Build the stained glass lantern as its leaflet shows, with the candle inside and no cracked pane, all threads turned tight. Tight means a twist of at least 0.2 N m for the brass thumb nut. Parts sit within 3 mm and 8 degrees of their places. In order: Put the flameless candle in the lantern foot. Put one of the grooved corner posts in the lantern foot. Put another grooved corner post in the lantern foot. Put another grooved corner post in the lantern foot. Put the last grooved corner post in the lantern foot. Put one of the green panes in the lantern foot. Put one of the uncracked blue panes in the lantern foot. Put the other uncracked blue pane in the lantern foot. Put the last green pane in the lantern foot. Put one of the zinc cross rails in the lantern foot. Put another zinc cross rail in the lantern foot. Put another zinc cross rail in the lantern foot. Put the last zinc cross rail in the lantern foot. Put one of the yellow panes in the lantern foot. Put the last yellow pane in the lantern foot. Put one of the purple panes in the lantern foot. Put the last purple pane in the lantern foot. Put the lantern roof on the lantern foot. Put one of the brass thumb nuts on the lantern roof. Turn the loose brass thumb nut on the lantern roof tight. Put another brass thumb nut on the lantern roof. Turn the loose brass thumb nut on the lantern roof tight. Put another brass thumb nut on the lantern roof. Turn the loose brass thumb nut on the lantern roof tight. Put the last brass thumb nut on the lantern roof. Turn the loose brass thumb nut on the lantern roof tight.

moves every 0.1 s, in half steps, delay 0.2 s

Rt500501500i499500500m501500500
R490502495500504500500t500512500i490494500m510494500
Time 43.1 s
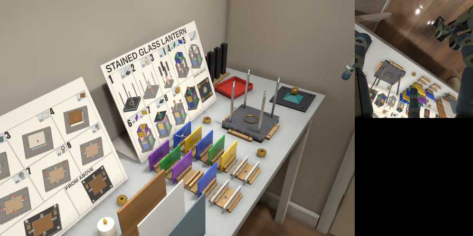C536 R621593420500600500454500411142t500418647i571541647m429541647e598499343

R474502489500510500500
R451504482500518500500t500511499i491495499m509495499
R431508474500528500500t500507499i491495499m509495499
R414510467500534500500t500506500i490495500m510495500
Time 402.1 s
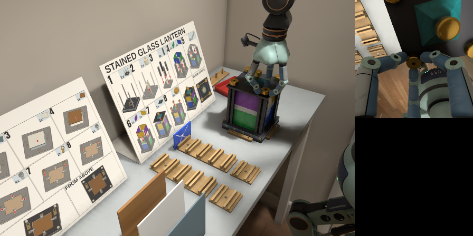C536 R558612436500600500597500526027t500478646i518511646m481510646e619494407

R500500500500384500500t500499500
R500500500500384500500t500498500m499501500
R500500500500386500500m499501500
R500500500500386500500t500499501i501500501
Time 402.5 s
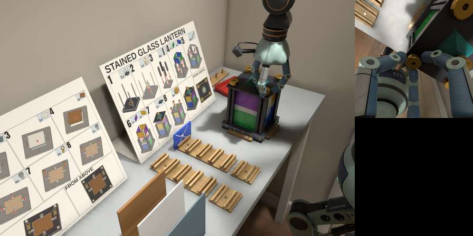C536 R558612436500600500541500591031t500477646i520512646m479511646e619494407

R500500500499384499500
R500500500499388499500
R500500500500386500500
R500500500500384500500
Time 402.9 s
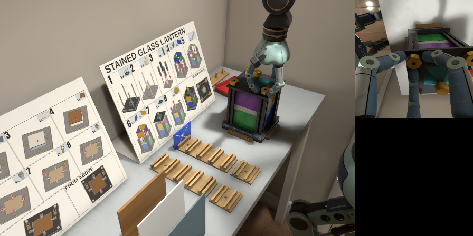C536 R558612436500600500458500591033t500476647i521512647m479512646e619494407

R500500500500386500500
R500500500500386500500
R500500500500384500500
R500500500500386500500
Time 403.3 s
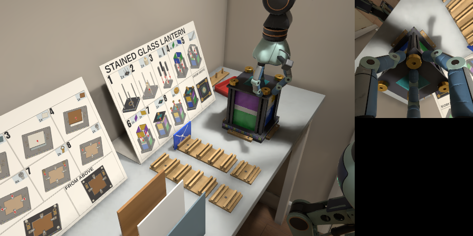C536 R558612436500600500403500526033t500476647i521512647m479512646e619494407

R500500500501386499500
R500500500501386499500
R500500500500384500500
R500500500499386499500
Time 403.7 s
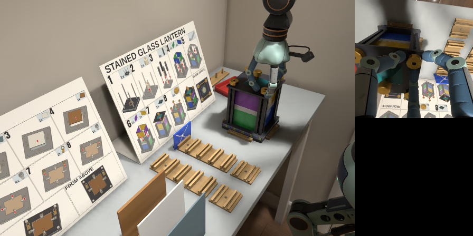C536 R558612436500600500418500442033t500476647i521512647m479512646e619494407

R500500500500386500500
R500500500500388500500
R500500500500386500500
R500500500500386500500
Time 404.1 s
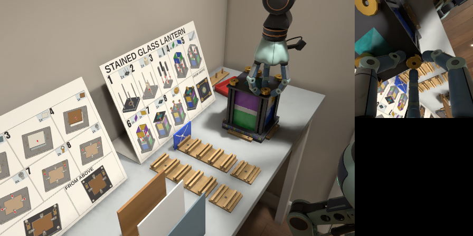C536 R558612436500600500492500400033t500476647i521512647m479512646e619494407

R500500500500392500500t500506500i495497500m504498501
R500500500500422500500
R500500500500454500500t500506500i495497500m504498500
R500500500500478500500t500501499i495497499m506497499
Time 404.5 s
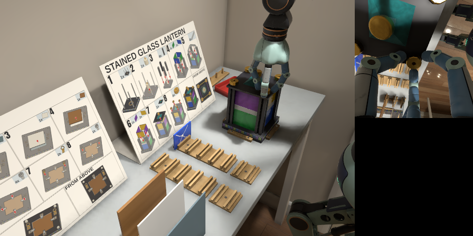C536 R558612436500600500562500421032t500477647i521512647m479512646e619494407

Ri499499499m506497499
Rt500505498i495497498m505498498
Rt500511496i489493494m510494494
R500500500500508500500t500513496i485492493m513493493
R500498500500550500500
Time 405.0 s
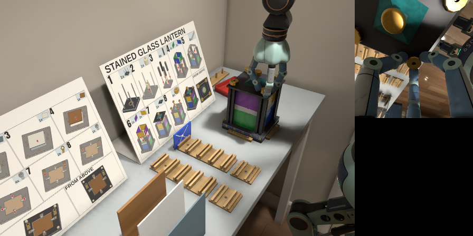C536 R558612436500600500577500437024t500480647i517510647m483509647e619494407

R501498499500592500500i486492493
R501498499500612500500t500511495i485491492m513492493
R500498500500614500500t500513494i484490491m514491492
R500498500500614500500t500515493i482490490m516490491
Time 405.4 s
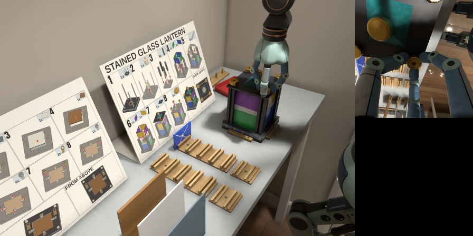C536 R558612436500600500549500413021t500482647i516509647m484510647e619494407

R500498500500612500500i481489489m517490490
R500498500500614500500
R499498499500616500500t500515493
R499498499500614500500
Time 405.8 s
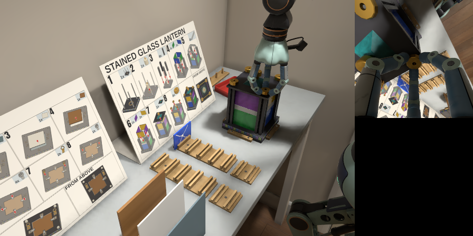C536 R558612436500600500466500406021t500482647i516509647m484509646e619494407

R500498500500614500500
R500498500500616500500
R500498500500616500500
R500498500501614501500
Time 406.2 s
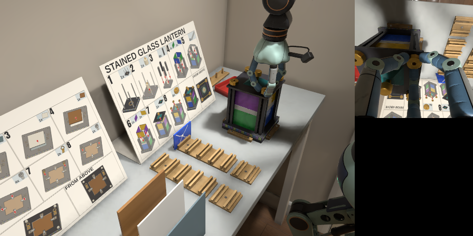C536 R558612436500600500406500466021t500482647i516509647m484509646e619494407

R500498500501612501500
R500498500500616500500
R499498501500614500500
R500498500501614501500
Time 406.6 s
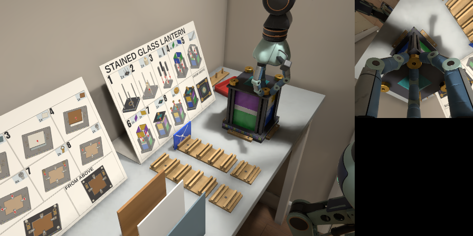C536 R558612436500600500414500550021t500482647i516509647m484509646e619494407

R500498500501614501500
R500498500500614500500
R500498500500616500500
R501498501501618501500
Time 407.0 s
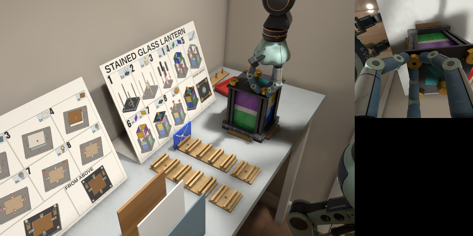C536 R558612436500600500483500599021t500482647i516509647m484509646e619494407

R501498501501614501500
R500498500500612500500
R500498500500616500500
R501498501500618500500
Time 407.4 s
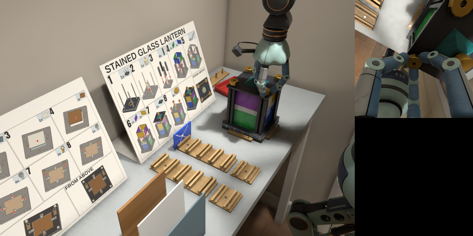C536 R558612436500600500564500577021t500482647i516509647m484509646e619494407

R500498500500610500500t500511494i486492492m513492493
R500498500500580500500t500504498i495497498m504497498
R501498499500538500500t500499500i501500500m499501500
R501498499500476500500t500497500i503501500m497502500
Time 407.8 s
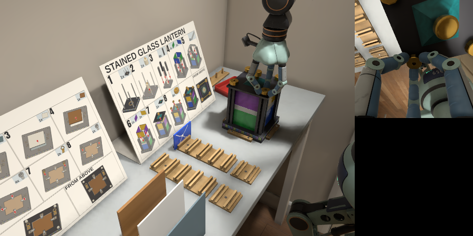C536 R558612436500600500600500501021t500482647i516509647m484509646e618494407

R500498500500420500500t500495500i504503500m496503500
R500500500500396500500t500494499i504503499m495503500
R500500500500390500500t500496500m498501500
R500500500500392500500i501501500m499500500
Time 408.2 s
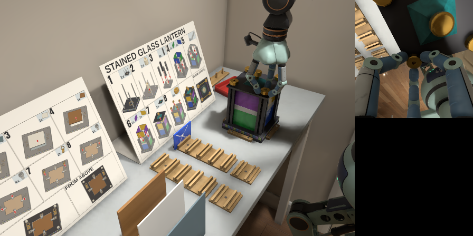C536 R558611436500600500599500513027t500479647i519511647m481511647e619494407

R500500500500392500500
R500500500500394500500t500501500
R500500500500390500500
R500500500500392500500
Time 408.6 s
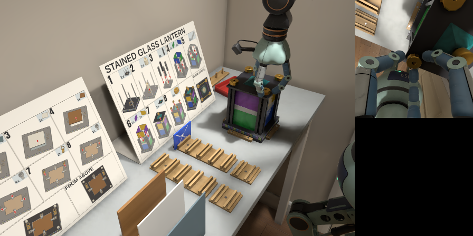C536 R558612436500600500558500582034t500475647i521513647m479512647e619494407

R500500500500390500500
R500500500500392500500
R500500500500394500500
R500500500500392500500
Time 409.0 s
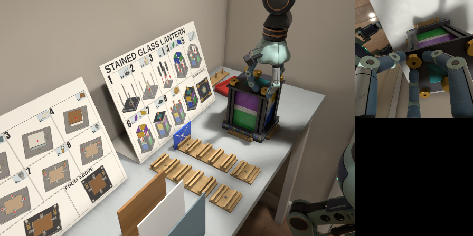C536 R558611436500600500478500597033t500476647i521513647m479512647e619494407

R500500500500392500500
R500500500501392499500
R500500500501392499500
R500500500499392499500
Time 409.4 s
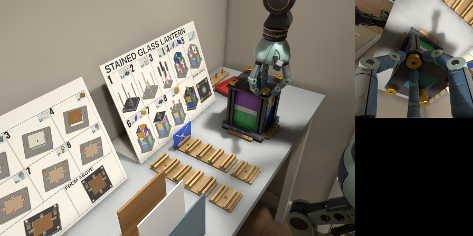C536 R558612436499600500413499550033t500476647i521513647m479512647e619494407

R500500500499392499500
R500500500500392500500
R500500500500390500500
R500500500500390500500
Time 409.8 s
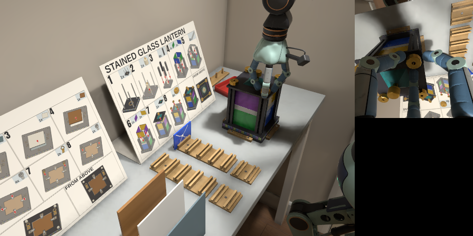C536 R558612436500600500404500471033t500476647i521513647m479512647e619494407

R500500500500394500500
R500500500500394500500
R500500500500398500500t500505500i495497500m504498500
R500500500500422500500
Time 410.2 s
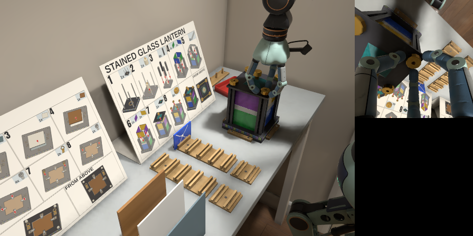C536 R558612436500600500458500409033t500476647i521513647m479512647e619494407

R500500500500454500500t500505500i495497500m504498500
R500500500500480500500t500506500i495497500m505497500
Rt500500499i499499500
Rt500504498i496497497m503498498
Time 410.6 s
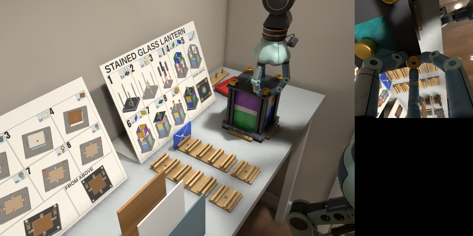C536 R558612436500600500515500401025t500480647i517511647m482510647e619494407

Rt500509496i489492494m510495495
R500502500500508500500t500512495i486491492m513493493
R500500500500548500500
R500500500500592500500
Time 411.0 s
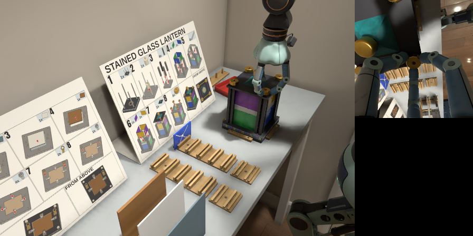C536 R558612436500600500516500401022t500481647i516510647m483509646e619494407

R500500500500610500500t500511495i486492493m512492493
R500500500500614500500t500512494i484491491m513491492
R500500500500616500500t500514494i482491490m515490491
R500500500500614500500i481490490m515489491
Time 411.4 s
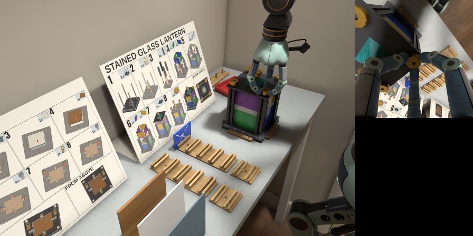C536 R558612436500600500450500413021t500481646i516509647m484510646e619494407

R500500500500616500500
R500500500500616500500
R500500500500614500500
R500500500500614500500
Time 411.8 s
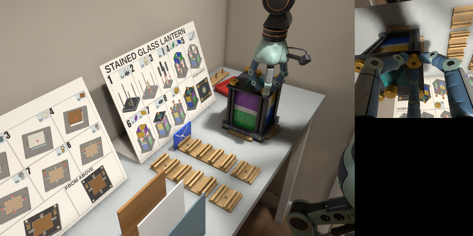C536 R558612436500600500401500483021t500482646i516509646m484510646e619494407

R500500500500614500500
R500500500500616500500
R500500500500616500500
R500500500501616501500
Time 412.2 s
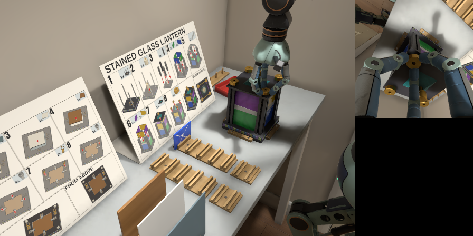C536 R558612436500600500423500564021t500481647i516509646m484509646e618494407

R500500500501614501500
R500500500500612500500
R500500500500594500500
R500500500500574500500
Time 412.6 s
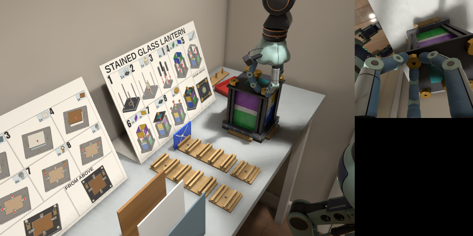C536 R558612436500600500500500600021t500481647i516509647m484509646e619494407

R500500500500558500500
R500500500500548500500t500510495i486494493m510491494
R500500500500542500500m509491494
R500500500500536500500t500511495i485495493m510490494
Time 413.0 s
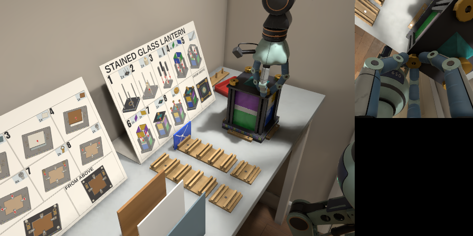C536 R558612436500600500552500586021t500482647i516509647m485510646e618494407

R500500500500520500500t500512495i483494492m512489493
Rt500514493i481493490m513488491
Rm514487491
Ri480493490
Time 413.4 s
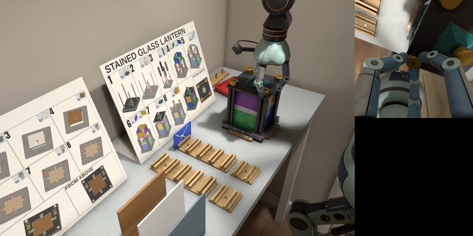C536 R558612436500600500568500573021t500481646i516508647m485510646e618494407

R500500500500502500500t500517492i477491487m517485488
R500500500500510500500t500521489i472488483m522482484
R500500500500518500500i471488482m523481483
R500500500500522500500t500522489
R500500500500522500500
R500500500500520500500
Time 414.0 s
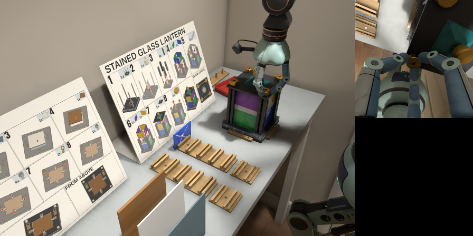C536 R558612436500600500573500568020t500482646i515508646m485510646e618494407

R500500500500518500500
R500500500500520500500
R500500500500520500500
R500500500500518500500t501521488i471490481m522479482
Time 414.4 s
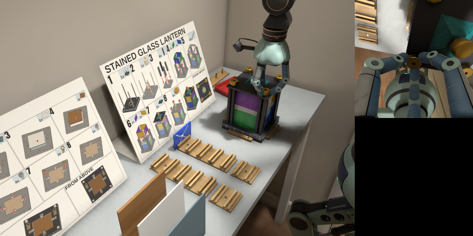C536 R558612436500600500582500557020t500482646i516508646m485510646e618494407

R500500500500516500500
R500500500500516500500
R500500500501516499500
R500500500501516499500
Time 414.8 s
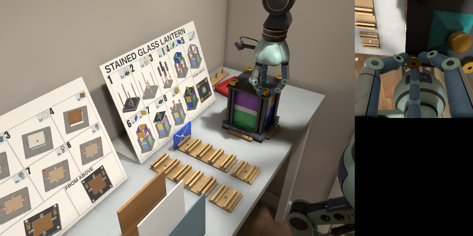C536 R558612436500600500589500546020t500482646i516508646m485511646e618494407

R500500500500516500500t501521488i470491481m521478482
R500500500500516500500
R500500500500514500500
R500500500500514500500t501521488i469492481m520477482
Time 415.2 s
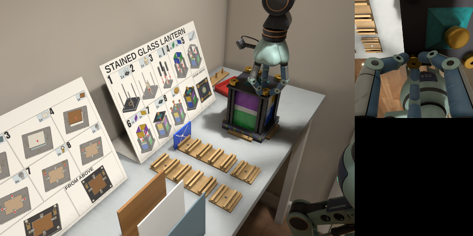C536 R558612436500600500594500535020t500482646i516508646m485511646e618494407

R501500499500512500500
R501500499500508500500
hold
hold
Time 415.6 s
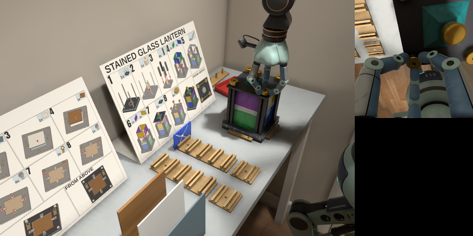C536 R558612436500600500596500527020t500482646i516508646m485511646e618494407

Rt500511495i484494492m512489493
R500498500t500501500i499500500m501500500
Rt500498500i502501500m498501500
Rt500496500i503503500m496502500
R500500500t500490500i508507500m490504500
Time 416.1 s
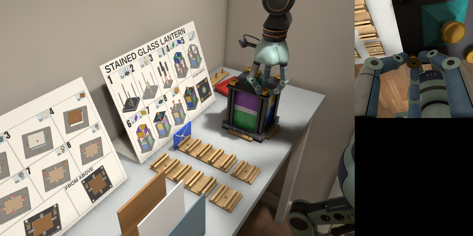C536 R558612436500600500597500526022t500481647i518507647m485512646e619494407

Rt500488499i509508499m489504500
Rt500493500i506505500m493502500
hold
hold
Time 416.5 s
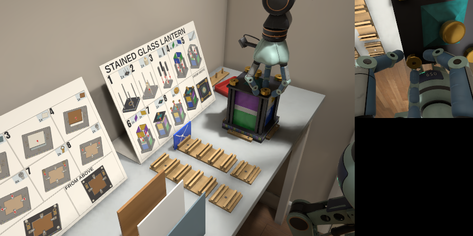C536 R558612436500600500597500525042t500470646i525514646m476515646e619494407

hold
R500492500
R500478500
R503462497
R506448495
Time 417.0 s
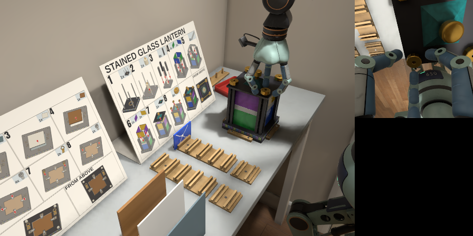C536 R558610436500600500597500525044t500470646i526515647m474515646e619494407

R513438491
R522434483
R530436476
R534438475
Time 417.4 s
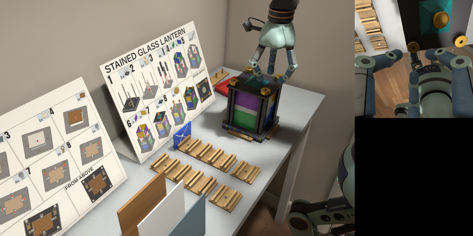C536 R560598434500600500597500525044t500470646i526515647m474515646e627493403

R529450479
R521464484
R512480489
hold
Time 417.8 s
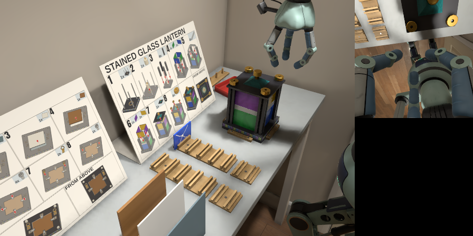C536 R567586429499600500597501525044t500470646i526515647m474515646e641494397

hold
hold
hold
hold
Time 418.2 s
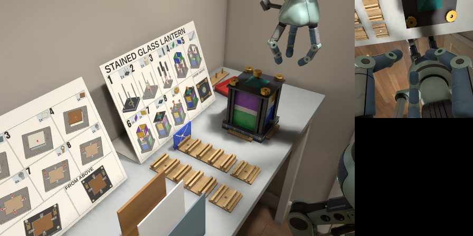C536 R568584428500600500597500525044t500470646i526515647m474515646e644494396

hold
hold
hold
hold
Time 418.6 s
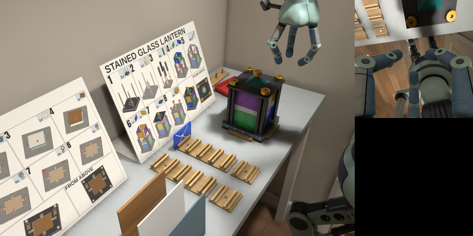C536 R568585428500600500597500525044t500470646i526515647m474515646e644494396

hold
hold
hold
hold
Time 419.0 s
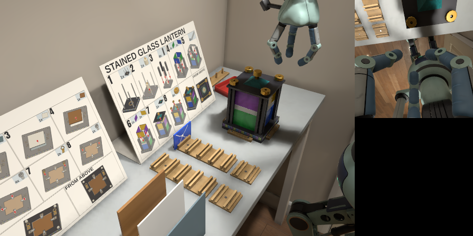C536 R568585428500600500597500525044t500470646i526515647m474515646e643494396

done
